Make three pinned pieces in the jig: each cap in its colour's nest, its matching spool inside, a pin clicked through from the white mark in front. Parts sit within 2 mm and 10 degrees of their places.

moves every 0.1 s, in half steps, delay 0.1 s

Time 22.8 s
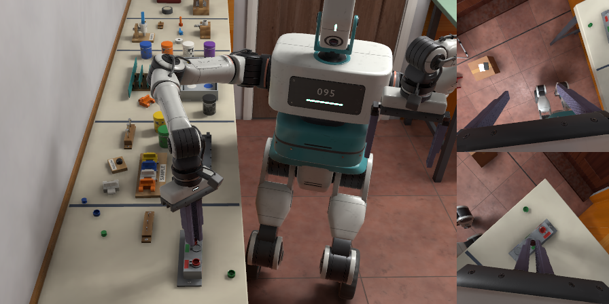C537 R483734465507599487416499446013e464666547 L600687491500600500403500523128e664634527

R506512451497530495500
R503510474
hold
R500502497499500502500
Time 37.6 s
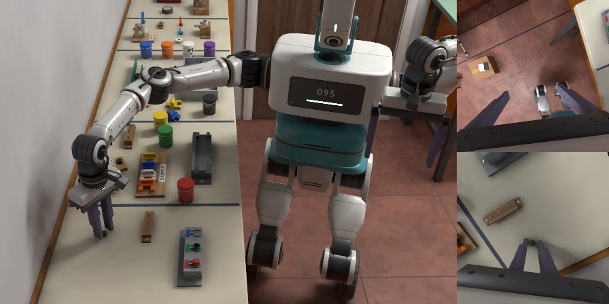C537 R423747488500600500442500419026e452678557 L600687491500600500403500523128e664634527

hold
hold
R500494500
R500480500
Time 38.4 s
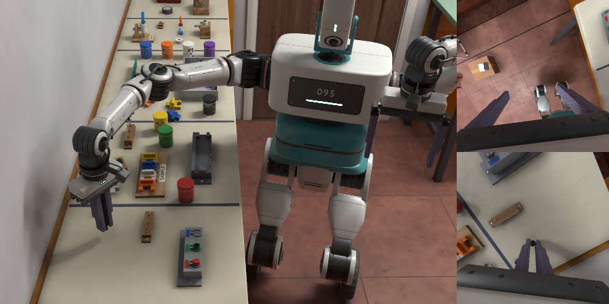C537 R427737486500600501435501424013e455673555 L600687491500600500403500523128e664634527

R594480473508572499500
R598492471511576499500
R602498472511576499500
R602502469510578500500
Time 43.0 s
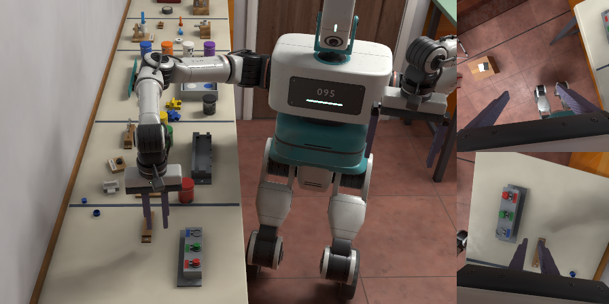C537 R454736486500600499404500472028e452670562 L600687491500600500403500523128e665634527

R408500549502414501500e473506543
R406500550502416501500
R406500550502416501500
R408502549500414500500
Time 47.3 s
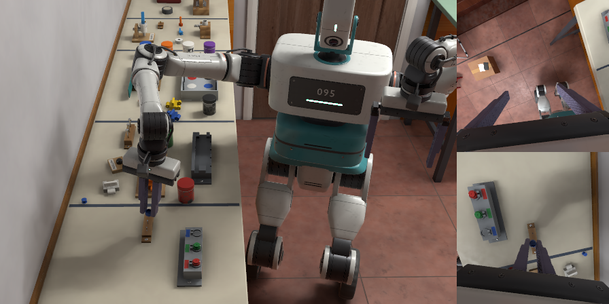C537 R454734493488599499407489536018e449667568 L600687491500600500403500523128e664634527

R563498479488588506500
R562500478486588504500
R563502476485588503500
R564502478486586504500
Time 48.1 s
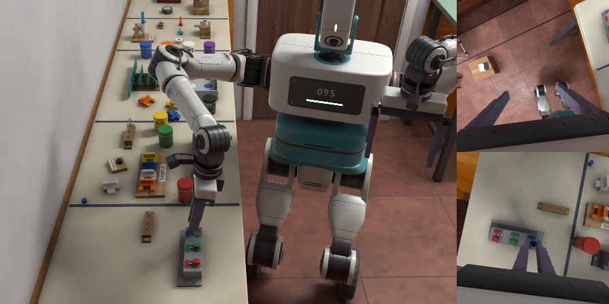C537 R483736483480598499496500600018e464660550 L600687491500600500403500523128e664634527

R510512498
hold
hold
hold
R496502499500498500500
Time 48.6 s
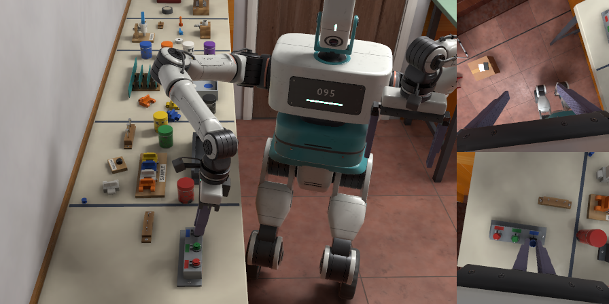C537 R485738483481598499497500600018e465661550 L600687491500600500403500523128e664634527

R493504499
R494506501501498506500
R497506500500500510500
R501504498499500504500
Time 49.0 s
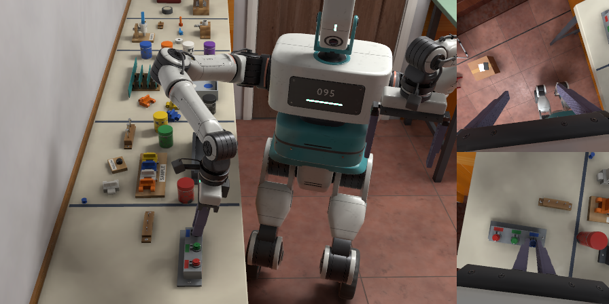C537 R484739483478598499496500600018e465661550 L600687491500600500403500523128e665634527

R503502500501500493500
R500502500501500480500
R500504500501500473500
R500502500501500473500
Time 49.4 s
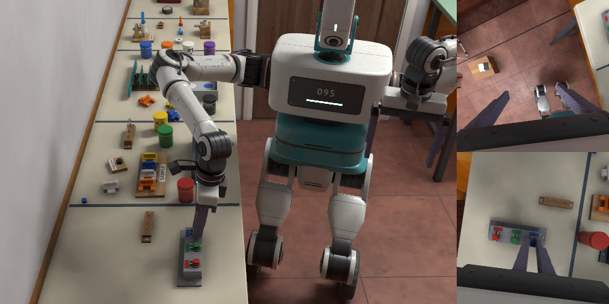C537 R484739483486599499496500600018e463662550 L600687491500600500403500523128e664634527

R500502500500500477500
R500502500500500487500
hold
hold
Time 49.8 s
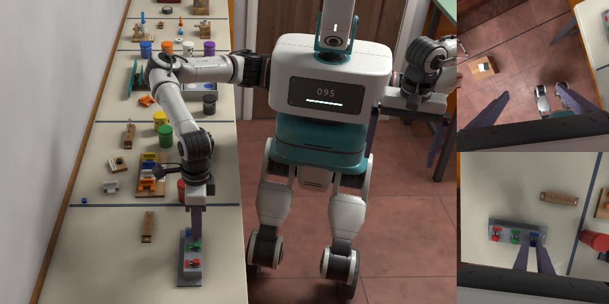C537 R484740483500600500496500600018e459666553 L600687491500600500403500523128e665634527

hold
hold
hold
R502500501
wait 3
R502500501500500500510
R502502501500500500508
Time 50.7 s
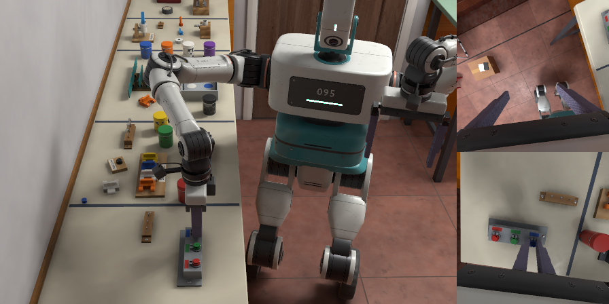C537 R484740483499600500496500600018e459666553 L600687491500600500403500523128e664634527

hold
hold
hold
hold
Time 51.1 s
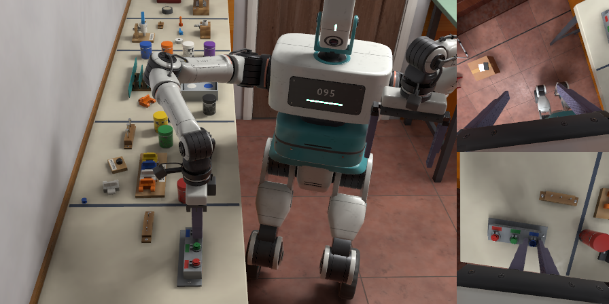C537 R484740483499600500496500600026e459666553 L600687491500600500403500523128e665634527

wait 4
R498498499
hold
hold
R500500500
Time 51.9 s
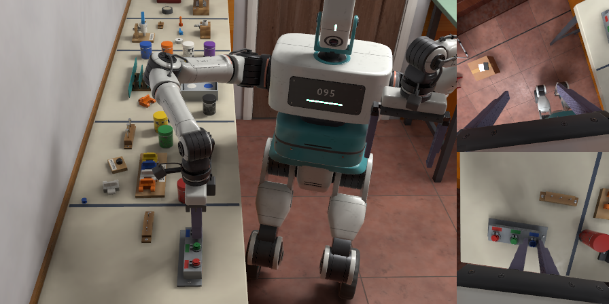C537 R484740483499600500496500600026e459666553 L600687491500600500403500523128e664634527

hold
R500498500
R499486502
R493470502500498500500
R471452513500486503500
R449446525502468507500
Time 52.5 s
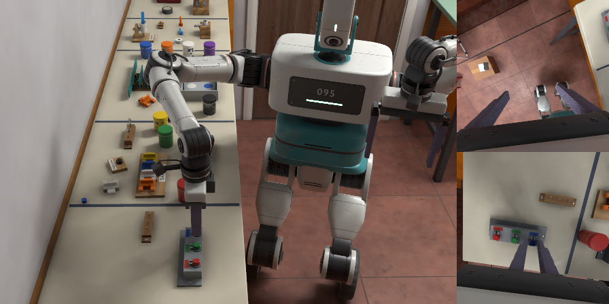C537 R482735483499600500494500600026e458664555 L600687491500600500403500523128e665634527

R431460534506442512500
R424482536507422516500
R424496536510412519500e481494533
R424498536515410520500e482496532
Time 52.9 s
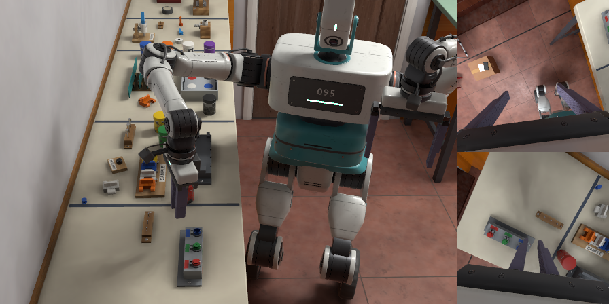C537 R467728490489599501450494586026e453662563 L600687491500600500403500523128e665634527

R425498535519412521500
R424500534522412520500
R424500534526412519500
R424498536529414518500
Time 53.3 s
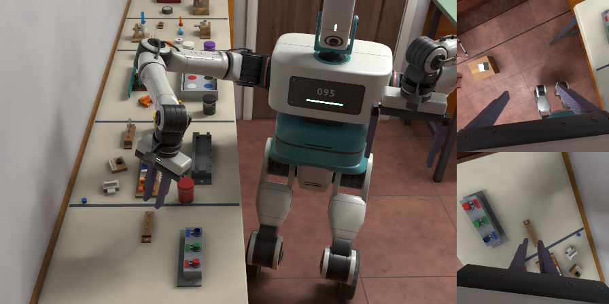C537 R451728498473596502410474535026e449664570 L600687491500600500403500523128e665634527

R424496536532416518500
R425496535535418518500e486502533
R425498535539418516500e489500532
R425498535541420516500
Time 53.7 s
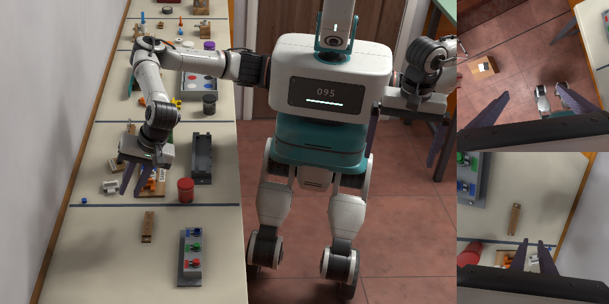C537 R434728506459591504413462469026e446665578 L600687491500600500403500523128e665634527

R425498535546420517500
R425500535549422516500
R430512533551424516500
R434528531551428516500e485532529
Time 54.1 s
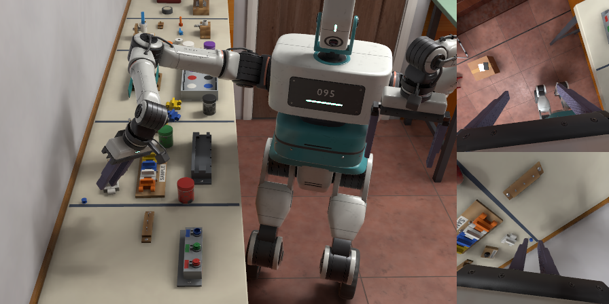C537 R418728514445584506452474416026e443668585 L600687491500600500403500523128e664634527

R447552524544444512500e484544523
R463570517532460508500e487548513
R482562509518478507500e493534502
R495542503e497522497
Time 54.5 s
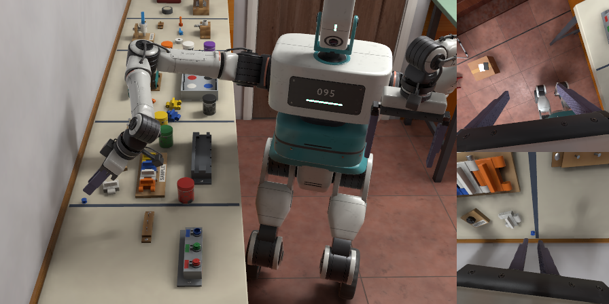C537 R408740518437577506489499401026e440677588 L600687491500600500403500523128e664634527

R500520500500500500500
hold
hold
hold
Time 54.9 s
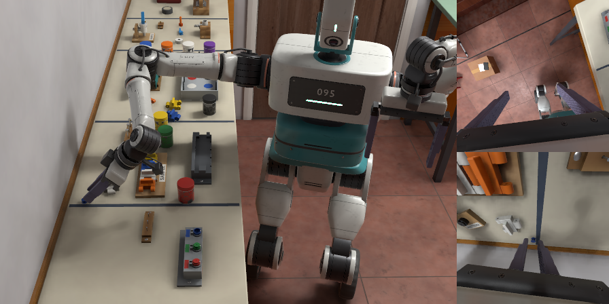C537 R408743518436577506490500400026e440678587 L600687491500600500403500523128e664634527

hold
R497500500499500494500
R494502501499500486500
R492506501498500470500
R492508501497500456500
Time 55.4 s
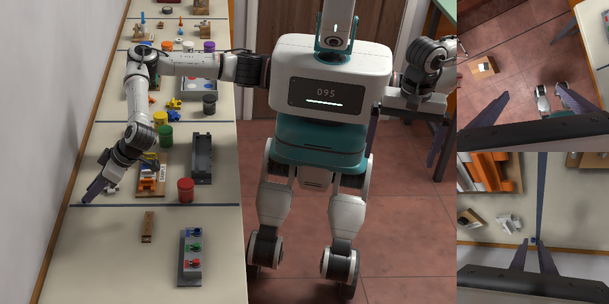C537 R407744519445583506490500400026e440678589 L600687491500600500403500523128e664634527

R492508501494500447500
R492508501494500444500
R493508499495500449500
R496506499494500459500
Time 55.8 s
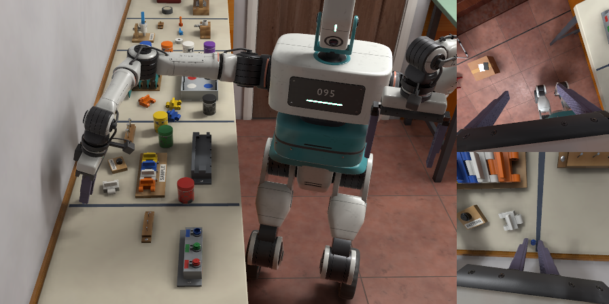C537 R405745519478597503490500401026e440679590 L600687491500600500403500523128e664634527

R496510499497500475500
R494512501
R496508499
R497502500500500500500
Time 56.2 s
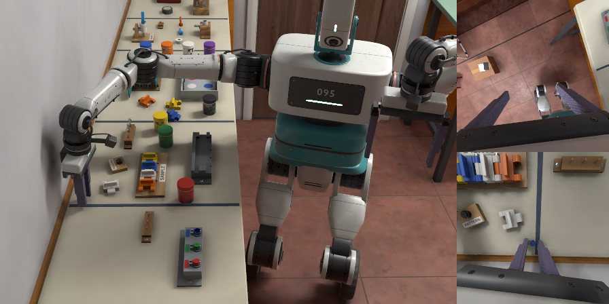C537 R404747518493600501490500400026e440679586 L600687491500600500403500523128e664634527

hold
hold
R502500501500500500483
hold
R500500500
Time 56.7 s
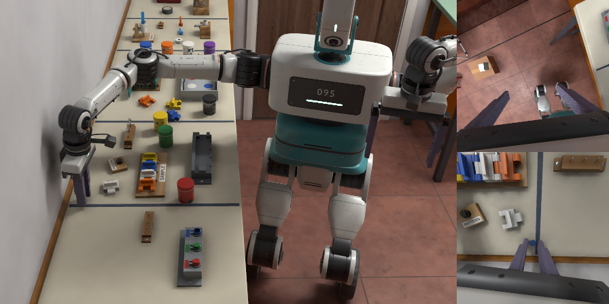C537 R404747519494600501490500400026e440680586 L600687491500600500403500523128e664634527

hold
hold
hold
R500498500
R500488500
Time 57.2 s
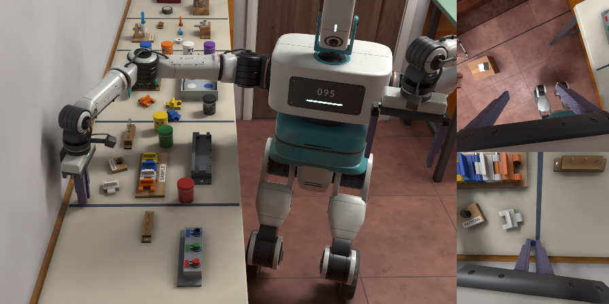C537 R404747518494600501490500401013e440679586 L600687491500600500403500523128e664634527

R500470500
R504442498
R512422494498502499500
R537422483500504497500e509466492
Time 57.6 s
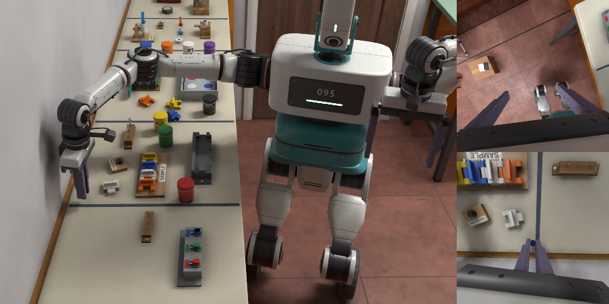C537 R405738518494600500490500401013e441676586 L600687491500600500403500523128e664634527

R560434474501506496500
R581458463499506494500
R592484459498508493500
R596498457498508493500
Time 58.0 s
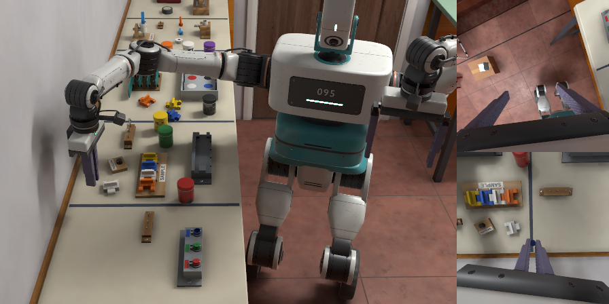C537 R419726512497600500486499401013e442672583 L600687491500600500403500523128e664634527

R599500457499508492500
R599500457499508492500
R598500456498506493500
R598500456498506493500e515488469
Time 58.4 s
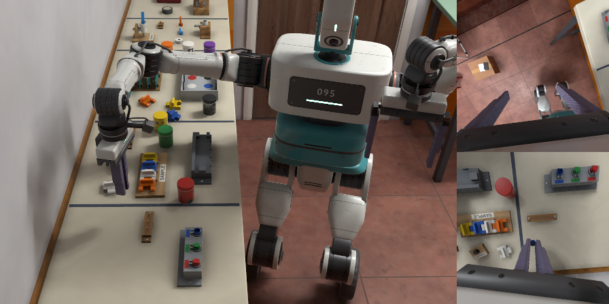C537 R440726502502600499479499402013e445670576 L600687491500600500403500523128e664634527

R598500456498508493500e519484464
R596500457498508493500e520486462
R596502457499508492500e522490456
R598502456499506492500e527492455
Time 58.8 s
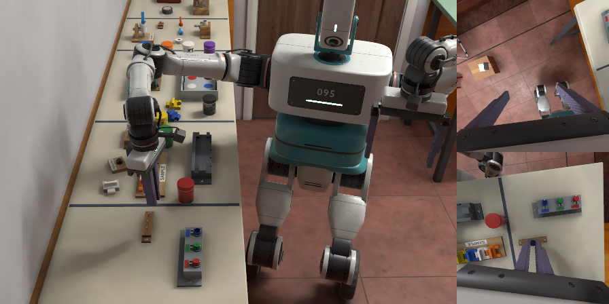C537 R461726493506600498474499403013e449667567 L600687491500600500403500523128e664634527

R594506458498506493500e528494453
R583524461
R565540470498504496500
R539540483
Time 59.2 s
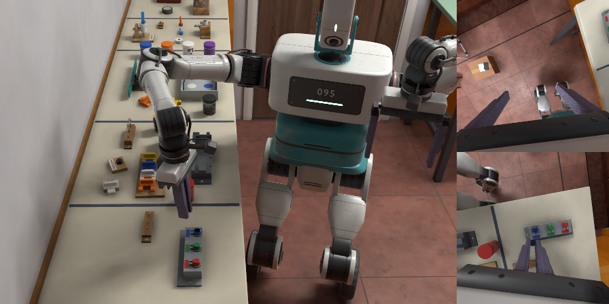C537 R480730484510600497470500405013e455667558 L600687491500600500403500523128e664634527

R513530493
R501516498
hold
R500500500
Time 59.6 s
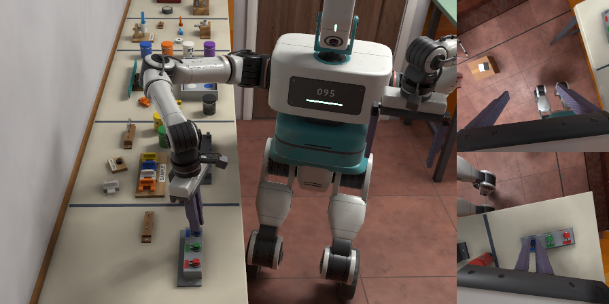C537 R484736483511599496469500405013e455669557 L600687491500600500403500523128e664634527

hold
hold
R500504500
R500508500
R499508502502500504500
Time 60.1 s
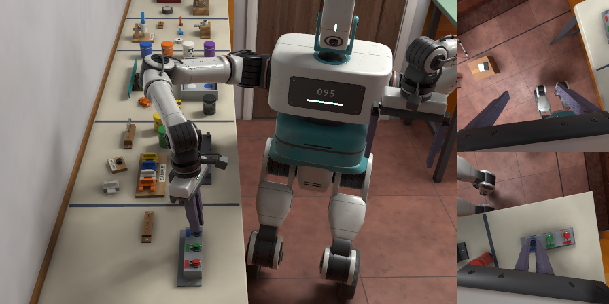C537 R484736483511599496469500405013e455669557 L600687491500600500403500523128e664634527

R499504502502500507500
R500502500504500511500
R500502500505500517500
R500502500506500521500
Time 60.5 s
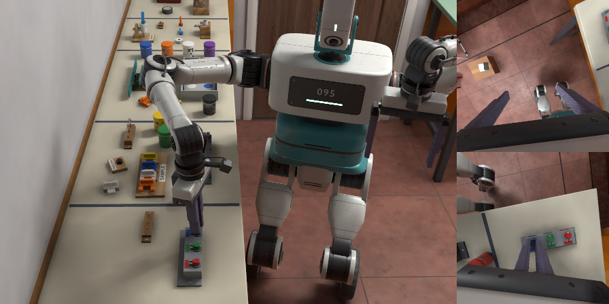C537 R484737483502600499469500405013e457668554 L600687491500600500403500523128e664634527

R500502500506500518500
hold
R500500500500500503500
R500500500
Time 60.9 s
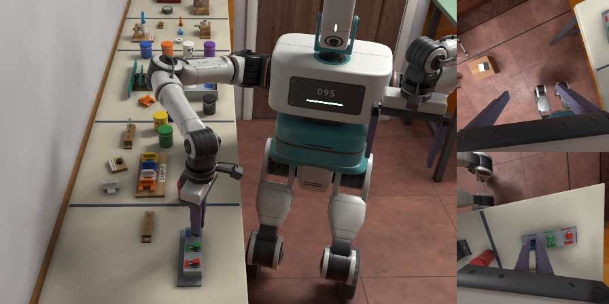C537 R484737483494600502469500405013e460667551 L600687491500600500403500523128e664634527

hold
hold
hold
R500502500
R500504500
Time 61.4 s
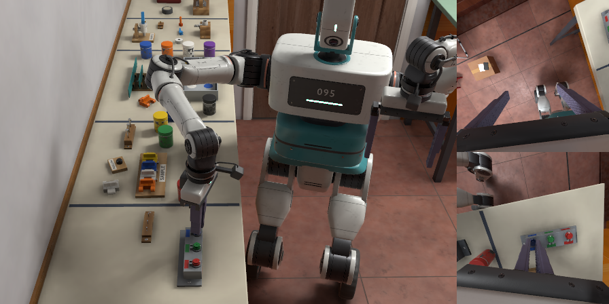C537 R484738483494600501469500405013e460667551 L600687491500600500403500523128e664634527

R500506500
R500504500500500500511
R500502500
hold
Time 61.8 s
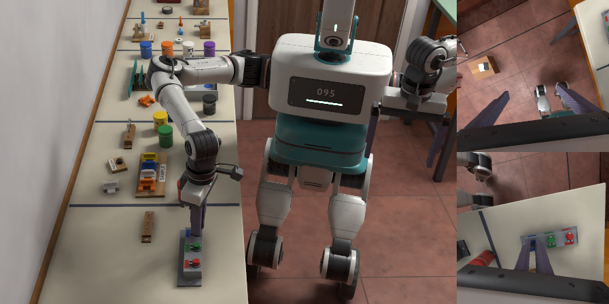C537 R484738483494600501469500405013e460667551 L600687491500600500403500523128e664634527

hold
hold
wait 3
R492492501
R481484505502500504489
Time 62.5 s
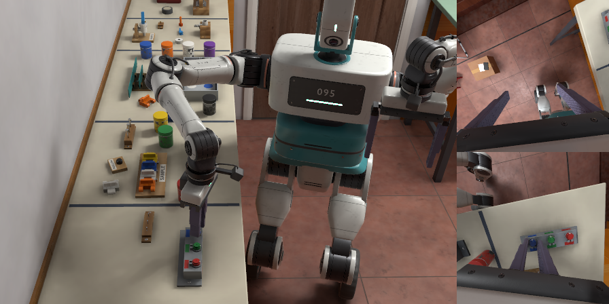C537 R484738483494600502469500405024e460667552 L600687491500600500403500523128e664634527

R457484509508502519500
R436488512515504535500e529478480
R425490516519504549500
R421490518520506558500
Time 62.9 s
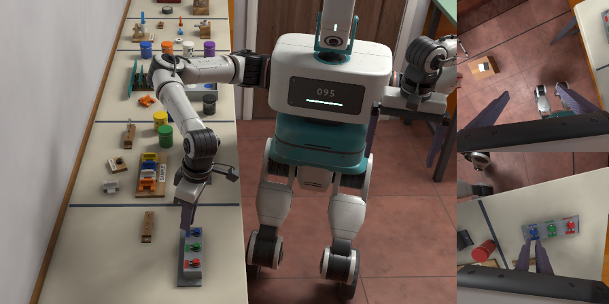C537 R473735485476597509468501405013e465663548 L600687491500600500403500523128e664634527

R419494517522506562500
R422498517521504560500
R429508515517504552500
R442518512514504540500
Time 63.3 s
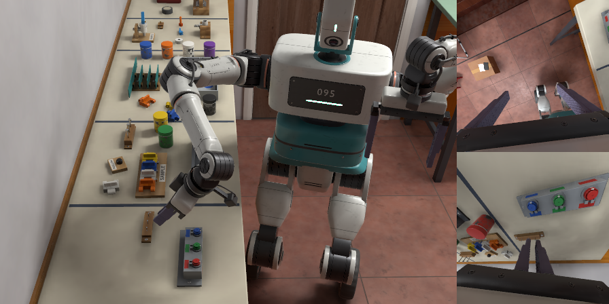C537 R456734489439575525464501407013e474665540 L600687491500600500403500523128e664634527

R464526507508502522500
R485526503
R496516502
R500508500
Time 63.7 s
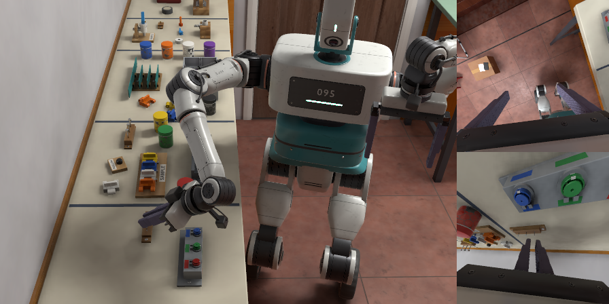C537 R449739490429564529462500408013e476669537 L600687491500600500403500523128e664634527

R501504498
hold
hold
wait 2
R500506500
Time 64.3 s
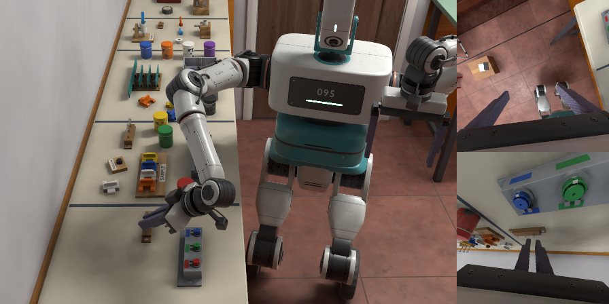C537 R449740490429565529462500407013e476669537 L600687491500600500403500523128e664634527

R500510500
R498508499
R498504499
R500502500
